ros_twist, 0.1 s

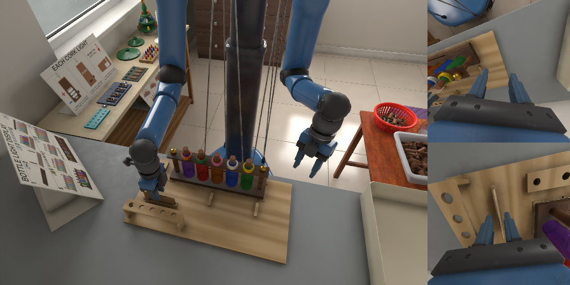R 529 -178 72, 0 0 -100, -100 0 0, 26. L 397 289 198, 18 -9 -98, 48 88 0, 46. Base. Camera 936 157 855, -65 -20 -74, -26 96 -3

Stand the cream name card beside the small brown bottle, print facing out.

right_twist: {linear: {x: 0.002, y: 0.004, z: -0.028}, angular: {x: 0.00, y: 0.00, z: 0.00}}
right_gripper: {position: 0.000}
left_twist: {linear: {x: 0.000, y: 0.000, z: 0.000}, angular: {x: 0.00, y: 0.00, z: 0.00}}
left_gripper: {position: 0.046}
cmd_vel: {linear: {x: 0.000, y: 0.000}, angular: {z: 0.00}}
